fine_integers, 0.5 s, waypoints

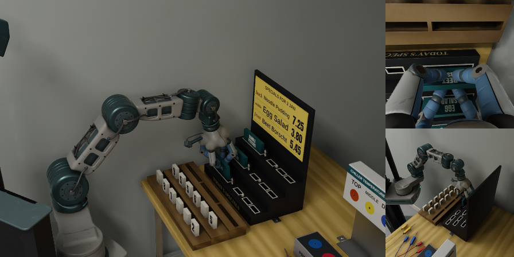R 615 -176 88, 27 -10 -96, 96 16 25, 21, tips 0 -21 156, 20 0 156, 0 19 155, -19 0 155. Base. Camera -806 -851 1101, 76 42 -49, 49 -87 0
61451,-17621,8822,18745,21700,1431,2094,0,-2059,15568,2005,0,15554,0,1935,15489,-1873,0,15500,0,0,0

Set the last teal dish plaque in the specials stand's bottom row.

61603,-17828,7646,19028,22046,1405,606,0,-1652,15454,1205,-100,15154,100,1435,15287,-1371,-100,15298,2,0,1
